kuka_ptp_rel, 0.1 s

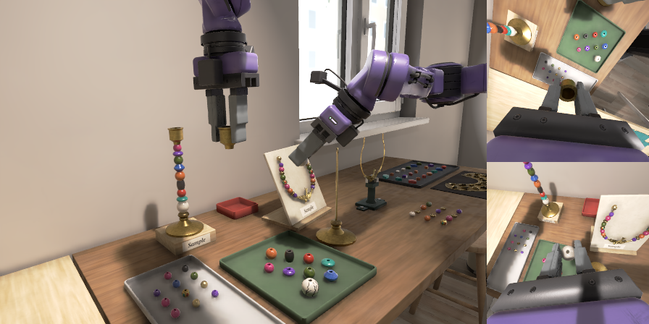R joints 85 13 93 104 -107 -100 -71, 527 86 202, 68 17 -71, 23 -97 0, 27. L joints 148 22 19 87 -7 -82 137, 551 263 268, 0 0 -100, -99 -12 0, 30. Torso joints 761. Base. Camera 192 621 332, 66 -72 -22, -74 -67 -5

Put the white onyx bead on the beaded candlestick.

R: PTP_REL {A1 0.99, A2 2.19, A3 0.11, A4 3.02, A5 2.57, A6 -2.86, A7 3.52}
R: GRIP(22.6)
L: PTP_REL {A1 -0.12, A2 -0.02, A3 -0.01, A4 0.10, A5 -0.15, A6 0.26, A7 -0.03}
L: GRIP(0.0)
SET_torso({t1 1.6})
